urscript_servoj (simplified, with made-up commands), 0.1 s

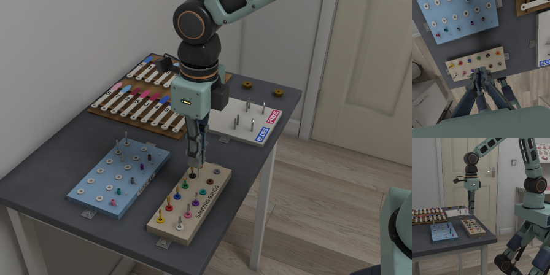R joints 5 16 -3 111 1 52 1, 458 -60 106, 1 0 -100, -16 -99 0, 3. Torso joints 236. Base. Camera 272 603 686, 19 -77 -61, -96 -26 2
servoj([0.0895, 0.2716, -0.0563, 1.9448, 0.0170, 0.9156, 0.0113])
rq_move(249)
set_torso([0.236])
set_base([0.000, 0.000, 0.0000])

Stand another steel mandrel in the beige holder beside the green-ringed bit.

servoj([0.0852, 0.2763, -0.0537, 2.0027, 0.0184, 0.8597, 0.0158])
rq_move(255)
